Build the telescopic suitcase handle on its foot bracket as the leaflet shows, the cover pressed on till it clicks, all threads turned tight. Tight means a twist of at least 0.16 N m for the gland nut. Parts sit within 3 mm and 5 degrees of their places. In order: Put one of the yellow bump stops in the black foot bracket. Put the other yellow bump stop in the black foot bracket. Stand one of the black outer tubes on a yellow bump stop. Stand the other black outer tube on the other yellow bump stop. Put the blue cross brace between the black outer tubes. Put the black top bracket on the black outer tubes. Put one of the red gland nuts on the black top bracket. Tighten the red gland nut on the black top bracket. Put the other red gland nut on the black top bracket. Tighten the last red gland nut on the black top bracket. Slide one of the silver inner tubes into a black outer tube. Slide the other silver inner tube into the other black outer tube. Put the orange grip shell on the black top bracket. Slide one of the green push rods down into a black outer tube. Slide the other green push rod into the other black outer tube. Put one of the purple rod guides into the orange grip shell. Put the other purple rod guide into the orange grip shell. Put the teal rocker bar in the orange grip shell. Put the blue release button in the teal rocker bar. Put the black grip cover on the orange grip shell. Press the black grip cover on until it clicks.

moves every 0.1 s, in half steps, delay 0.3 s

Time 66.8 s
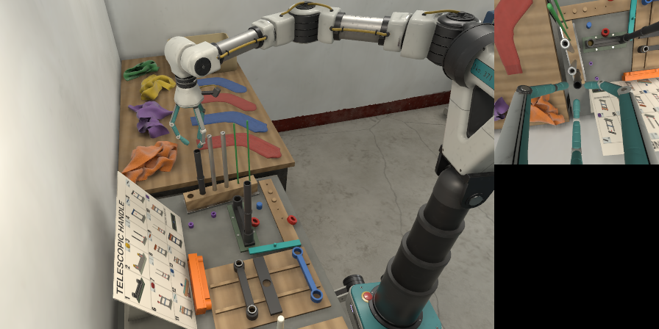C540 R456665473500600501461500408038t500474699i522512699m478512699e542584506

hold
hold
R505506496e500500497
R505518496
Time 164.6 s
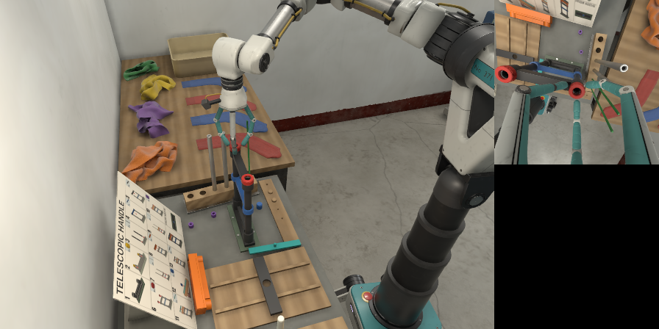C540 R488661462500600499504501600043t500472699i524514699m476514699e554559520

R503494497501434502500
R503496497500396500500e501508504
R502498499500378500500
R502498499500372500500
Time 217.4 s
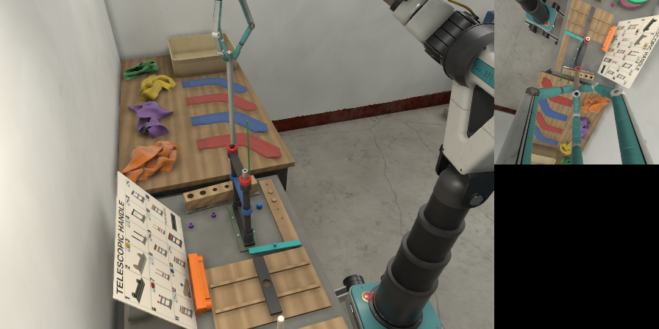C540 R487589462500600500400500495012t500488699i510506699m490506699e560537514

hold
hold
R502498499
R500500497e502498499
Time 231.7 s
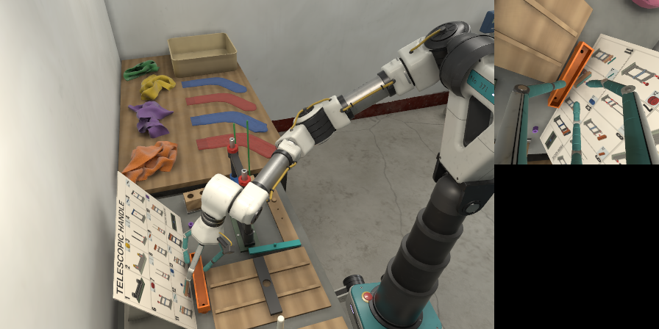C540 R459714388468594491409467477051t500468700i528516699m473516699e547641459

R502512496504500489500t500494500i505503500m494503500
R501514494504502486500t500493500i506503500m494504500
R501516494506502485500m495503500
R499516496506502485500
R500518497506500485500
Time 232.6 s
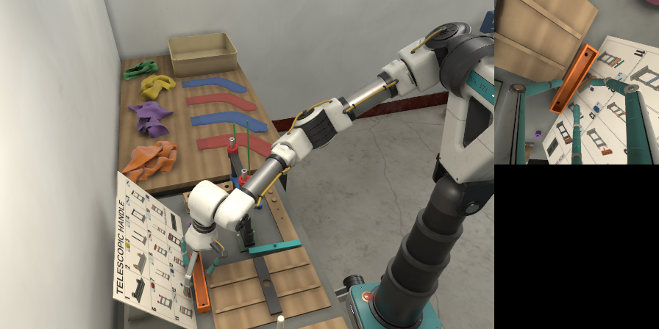C540 R459719388480598495405480477065t500461700i534519699m466520699e545637447

R503522497
hold
hold
Rt500503500i498499500m502499500
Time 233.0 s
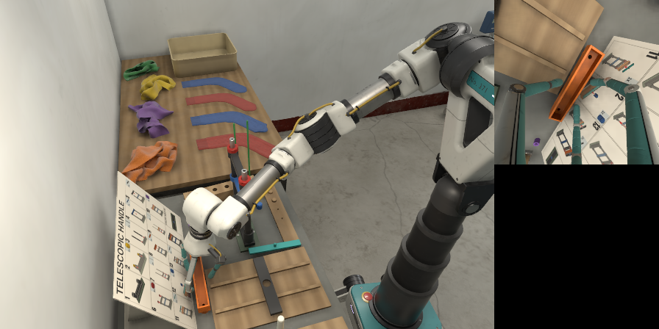C540 R459725387484599496404484477066t500461700i534519699m466520699e546635440

Rt500509500i493496500m507496500
Rt500512500i490494500m510494500
Rt500502500i498499500m502499500
Rt500506498i492495498m508495498
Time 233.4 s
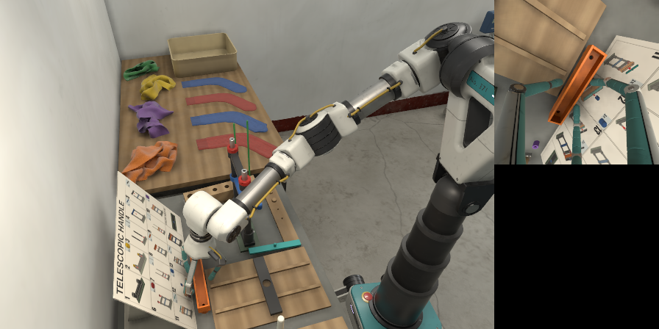C540 R459726387484599496404484476065t500461700i533519699m466520699e546635439

Rt500511497i487492496m513492496
Rt500514497i484490496m516490496
hold
Rt500514497i490491497m509492497
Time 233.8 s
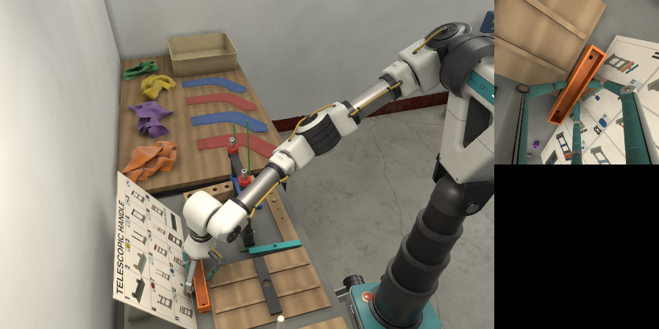C540 R459726387484599496404484476048t500470699i526515699m474516699e546635439

hold
hold
R503492500
R503480500e507494487
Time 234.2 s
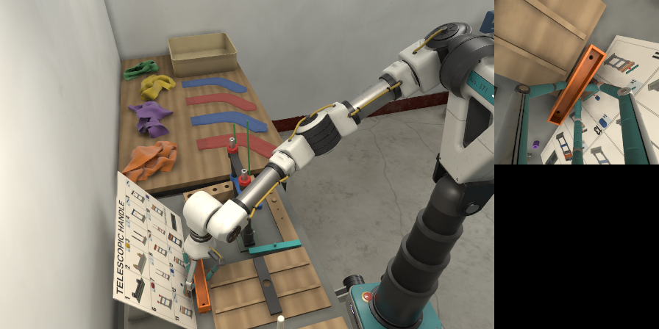C540 R459727387484599496404484476035t500471699i517514698m483514698e546635439

R502462499e514482476
R505444496e517470473
R506436498e515462477
R504442499e512458477
R506452501e510456477
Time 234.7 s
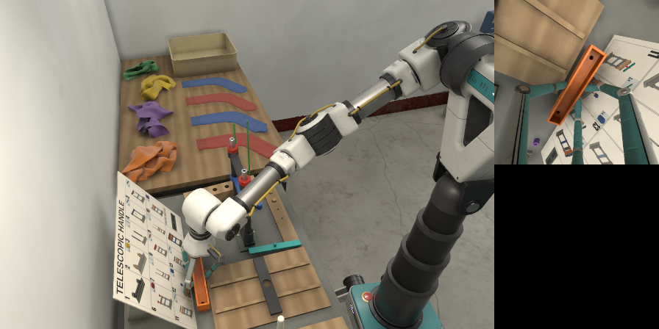C540 R459724387484599496404484476035t500471699i516514698m483514697e547635438

R504452499e508452478
R504450499e510450477
R504452499e509448472
R504464499e509446467
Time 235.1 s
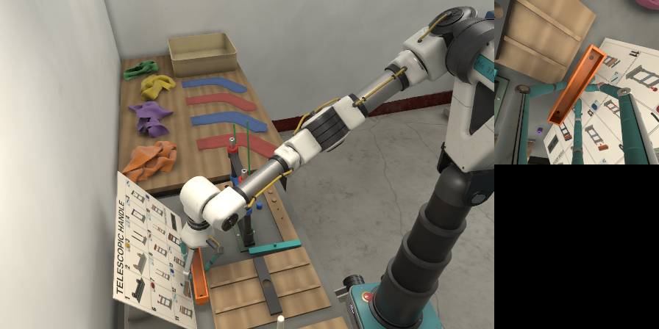C540 R459714387484599496404484476035t500471699i516514698m483514697e550628435

Re507462471
hold
R504496499
hold
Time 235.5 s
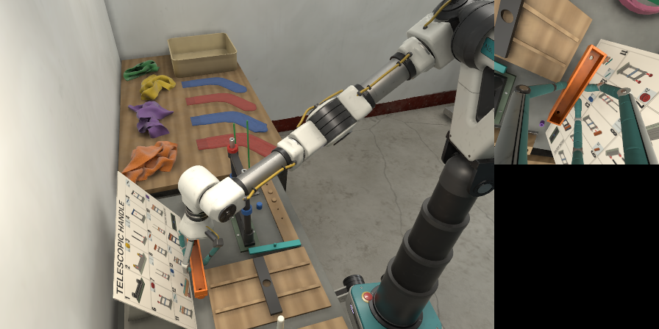C540 R459706387484599496404484476035t500471699i516514698m483514697e552620431

hold
hold
R504476499
R506452501
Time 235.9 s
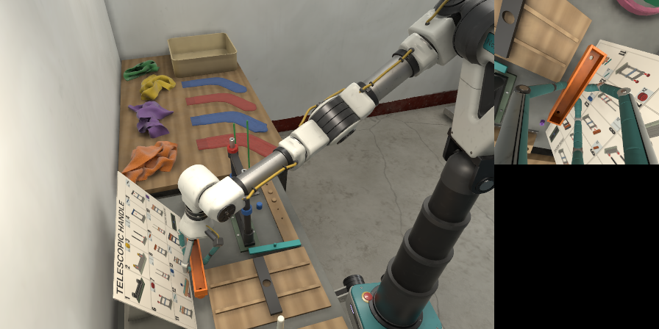C540 R459705387484599496404484476035t500471699i516514698m483514697e552619429

R507420502
R510400510500500497500
R518390529
R529394551
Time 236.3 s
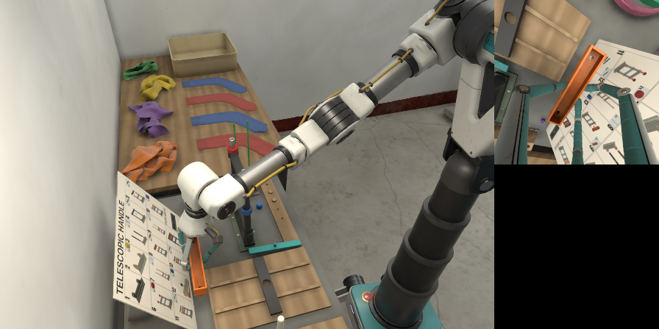C540 R459702387484599496404484476035t500471699i516514698m483514697e552620431

R540404573502500496500
R546408583
R548410585502498496500
R548412585
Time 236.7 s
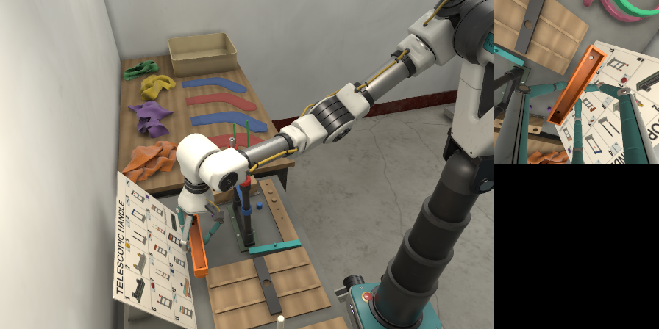C540 R462684392485599496404484476035t500471699i516514698m483514697e553624439

R544418577
R540424568502500496500e482486589
R537426565e462454638
R540422575502500496500e455426674
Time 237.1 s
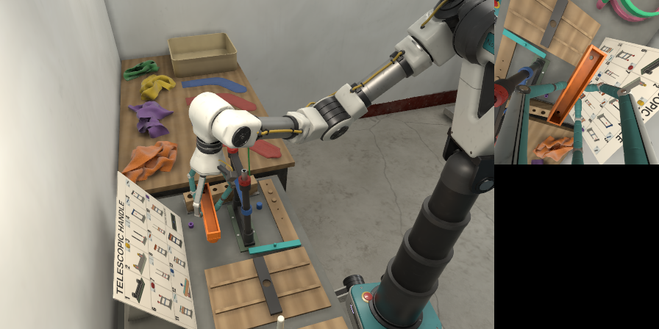C540 R470668407486599496404486476035t500471699i516514698m483514697e555630450

R546418583501500494500e466412671
R550414588501500494500e479408656
R550412585501498494500e491406638
R548416582e500404628
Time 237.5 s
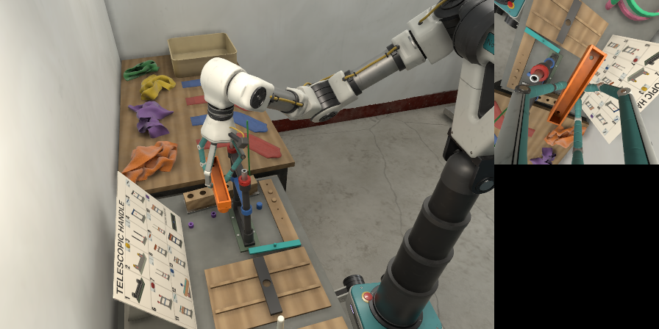C540 R477655420487599498404487476035t500471699i516514698m483514697e551625472

R541436570499500496500e508410612
R528480544499500496500e514436584
R516518520e514466553
R507532505e509480531
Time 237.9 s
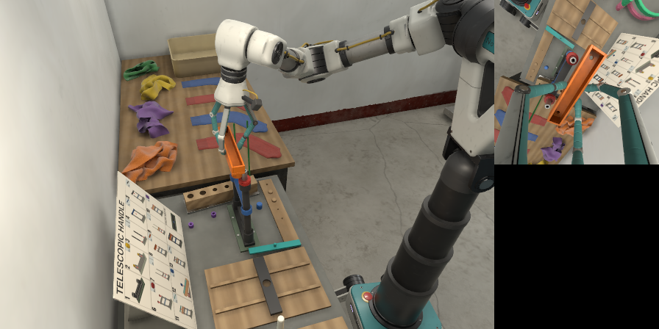C540 R485640437489599498404489475035t500471699i516514698m483514697e549609498

R503526497e506486521
R502514499e505486516
R503506497e503486513
hold
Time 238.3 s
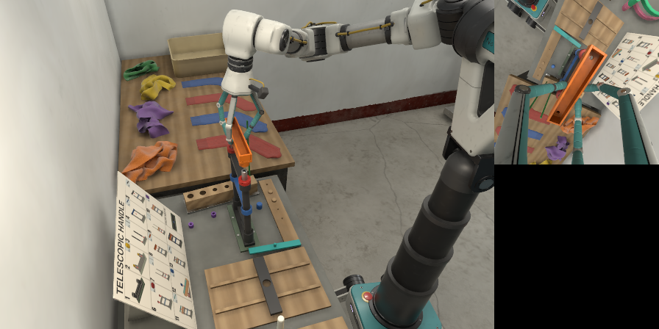C540 R489640443490600498404490475035t500471699i516514698m483514697e551600510

hold
hold
R500504497
R500510497500500497500e500494503
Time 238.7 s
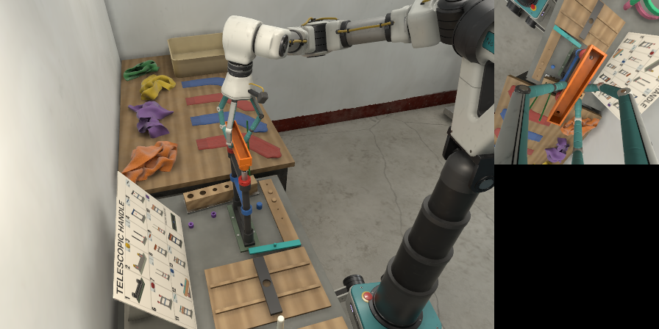C540 R489642443491600498404490475035t500471699i516514698m483514697e552598512

R500512497e500484510
R500508497e502484512
R503504497e503490510
R505506496
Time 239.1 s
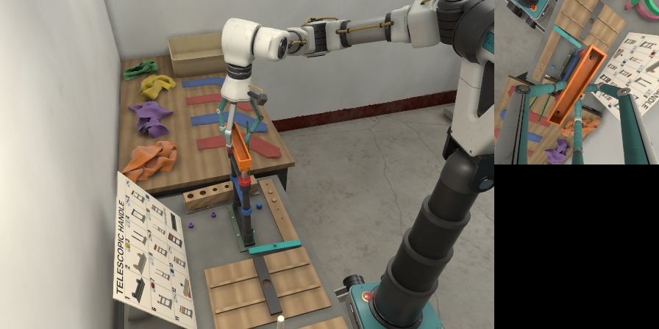C540 R489644443492600498404491475035t500471699i516514698m483514697e552598512

R503506497
R503506497
R503504497
R503500497
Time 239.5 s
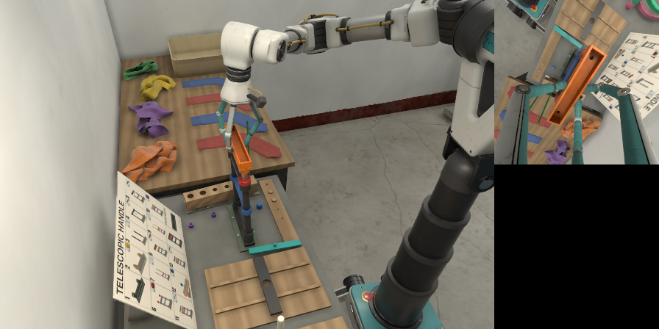C540 R489646443492600498404492475035t500471699i516514698m483514697e552596513

hold
Ri494490497m506492498
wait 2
R507502499
R510506500
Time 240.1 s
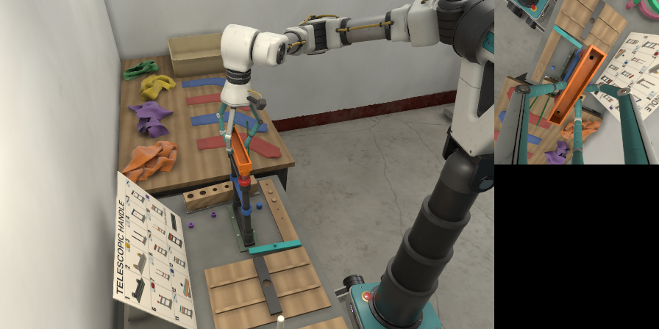C540 R489647443492600498404492475035t500471699i516514698m483514697e552596513

R513508500
R511508501t500510498i495493498m505494498
Rt500503499i498498499m502498499
Rt500499500i501500500m499500500
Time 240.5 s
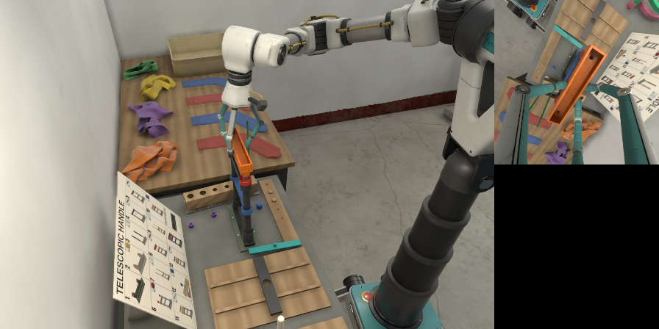C540 R490648443492600498404492475035t500471699i516514698m483514698e552597513

Rt500499500i501500500m498501500
Rt500499500i502501500m498501500
R503498497t500498500i503501500m497501500
Rt500495500i508503501m493503501
Rt500495500i510503501m491503501
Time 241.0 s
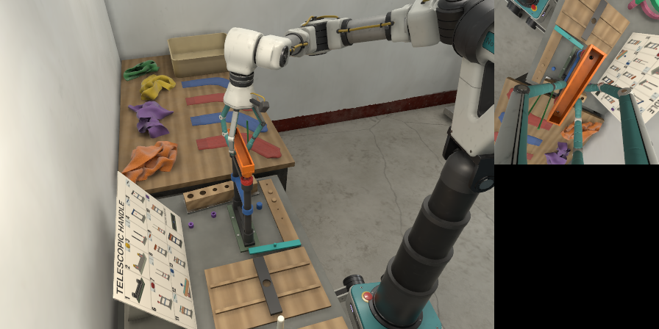C540 R490649443492600498404492475038t500469699i517515698m482515698e553597514

R503498497t500498500i508502501m492502501
Ri505500501m495500501
Rm497500501
hold
